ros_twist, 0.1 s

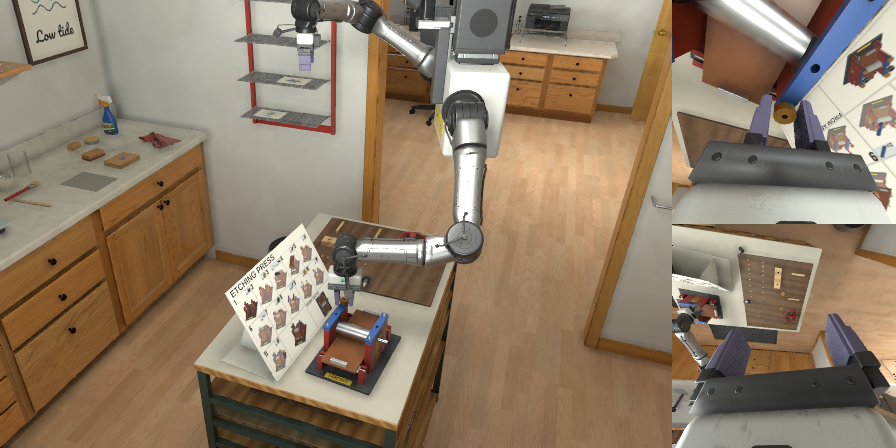R 544 -87 699, 0 0 -100, 0 -100 0, 94. L 382 497 154, 0 0 -100, 100 -5 0, 30. Base. Camera 345 1841 1195, 4 -86 -50, -100 -5 1

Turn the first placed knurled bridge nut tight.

right_twist: {linear: {x: 0.000, y: 0.000, z: 0.000}, angular: {x: 0.00, y: 0.00, z: 0.00}}
right_gripper: {position: 0.094}
left_twist: {linear: {x: 0.000, y: 0.000, z: 0.000}, angular: {x: 0.00, y: 0.00, z: 0.00}}
left_gripper: {position: 0.000}
cmd_vel: {linear: {x: 0.000, y: 0.000}, angular: {z: 0.00}}
